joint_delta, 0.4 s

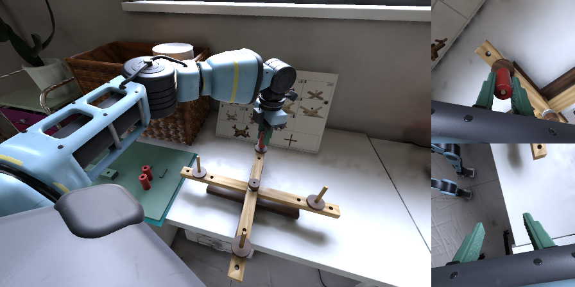R joints 112 45 -68 92 102 -96 -63, 533 -211 181, -13 33 -93, 93 37 0, 62. L joints 127 26 -100 60 98 -85 -1, 660 225 124, 0 -1 -100, -57 -82 0, 23. Torso joints 336. Base. Head 39 41. Camera 202 54 509, 58 48 -66, 64 -77 0

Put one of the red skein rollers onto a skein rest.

R501500500500500499500500 L493502494503499512500477 B500500500
